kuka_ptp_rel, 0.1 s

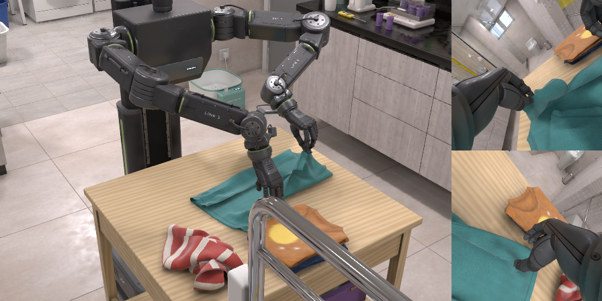R joints 89 6 -108 53 85 -59 44, 640 -11 895, -28 -4 -96, 95 14 -28, 44, tips 12 11 104, 18 68 105, 3 68 105, -10 68 102, -23 70 92. L joints 92 51 -116 121 18 -73 104, 546 199 930, 32 6 -94, -93 -16 -33, 0, tips 12 -36 104, 18 -46 106, 3 -43 105, -10 -39 102, -23 -41 91. Torso joints 720. Base. Camera 1663 -795 1776, -73 47 -50, 54 84 -1

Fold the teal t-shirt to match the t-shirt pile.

R: PTP_REL {A1 -0.08, A2 -0.31, A3 0.09, A4 -0.44, A5 0.06, A6 -0.13, A7 -0.29}
R: GRIP(44.0)
L: PTP_REL {A1 -0.10, A2 0.04, A3 -0.01, A4 0.05, A5 -0.26, A6 0.03, A7 0.13}
L: GRIP(0.3)
